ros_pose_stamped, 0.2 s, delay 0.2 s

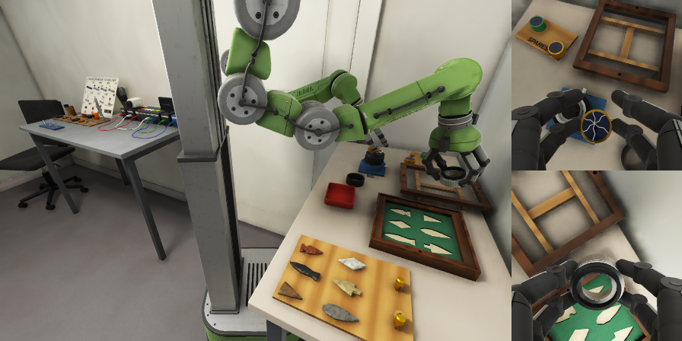R 567 -175 133, 34 2 -94, 51 -84 17, 39, tips 19 -27 146, 18 28 146, -18 28 146, -18 -27 146. L 479 67 125, 59 -11 -80, -19 -98 -1, 30, tips 18 23 147, 18 -23 147, -18 -25 147, -18 24 147. Base. Camera 78 -710 459, -5 87 -49, 100 3 -4
right_pose: {position: {x: 0.5674, y: -0.1746, z: 0.1325}, orientation: {x: 0.946, y: 0.277, z: 0.166, w: 0.039}}
right_gripper: {position: 0.0388}
right_thumb: {thumb_x: 0.0192, thumb_y: -0.0270, thumb_z: 0.1457}
right_index: {index_x: 0.0184, index_y: 0.0278, index_z: 0.1460}
right_middle: {middle_x: -0.0184, middle_y: 0.0275, middle_z: 0.1460}
right_ring: {ring_x: -0.0184, ring_y: -0.0273, ring_z: 0.1457}
left_pose: {position: {x: 0.4788, y: 0.0668, z: 0.1254}, orientation: {x: 0.943, y: -0.093, z: 0.317, w: 0.028}}
left_gripper: {position: 0.0297}
left_thumb: {thumb_x: 0.0184, thumb_y: 0.0228, thumb_z: 0.1468}
left_index: {index_x: 0.0184, index_y: -0.0230, index_z: 0.1467}
left_middle: {middle_x: -0.0184, middle_y: -0.0247, middle_z: 0.1468}
left_ring: {ring_x: -0.0184, ring_y: 0.0244, ring_z: 0.1469}
base: {forward: 0.0000, left: 0.0000, turn_left: 0.000}

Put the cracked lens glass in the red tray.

right_pose: {position: {x: 0.5673, y: -0.1747, z: 0.1326}, orientation: {x: 0.946, y: 0.277, z: 0.166, w: 0.039}}
right_gripper: {position: 0.0238}
right_thumb: {thumb_x: 0.0182, thumb_y: -0.0061, thumb_z: 0.1387}
right_index: {index_x: 0.0194, index_y: -0.0033, index_z: 0.1340}
right_middle: {middle_x: -0.0174, middle_y: -0.0035, middle_z: 0.1340}
right_ring: {ring_x: -0.0174, ring_y: 0.0027, ring_z: 0.1337}
left_pose: {position: {x: 0.4109, y: -0.0139, z: 0.1101}, orientation: {x: 0.922, y: -0.232, z: 0.299, w: 0.076}}
left_gripper: {position: 0.0302}
left_thumb: {thumb_x: 0.0184, thumb_y: 0.0232, thumb_z: 0.1470}
left_index: {index_x: 0.0184, index_y: -0.0233, index_z: 0.1468}
left_middle: {middle_x: -0.0184, middle_y: -0.0187, middle_z: 0.1452}
left_ring: {ring_x: -0.0184, ring_y: 0.0187, ring_z: 0.1453}
base: {forward: 0.0001, left: 0.0000, turn_left: 0.000}
